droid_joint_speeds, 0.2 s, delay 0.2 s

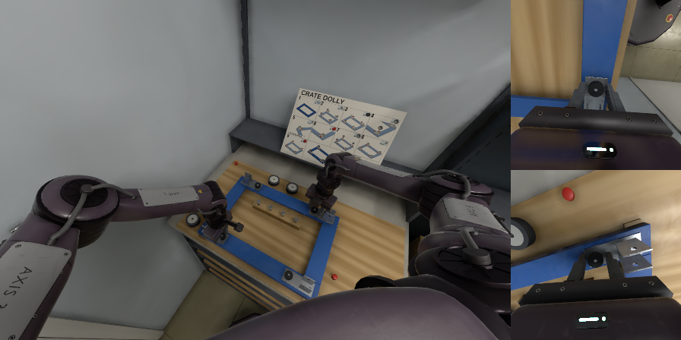R joints 44 60 -68 73 -65 -14 157, 449 -425 60, 0 0 -100, -88 -47 0, 37. L joints 83 -5 -133 66 -48 9 -151, 472 -13 59, 0 0 -100, -66 75 0, 37. Torso joints 920. Base. Camera 132 -31 790, 63 -23 -74, -34 -94 0

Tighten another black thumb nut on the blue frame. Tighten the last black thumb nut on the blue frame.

[0.18, -0.01, -0.27, -0.01, 0.05, 0.06, -1.86, 0.66, -0.27, 0.17, 0.52, -0.13, -0.37, -0.35, 1.62, 0.66, 0.000, 0.000, 0.000, 0.00]
